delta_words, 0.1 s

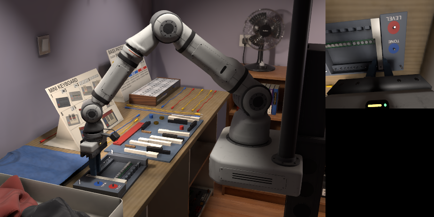R -237 655 1266, 0 100 0, -33 0 -95, 19. Base. Camera 718, 0 32 95, 100 0 0

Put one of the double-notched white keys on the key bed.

R right 5 up 24 away 11 tipaway 0 B500500500
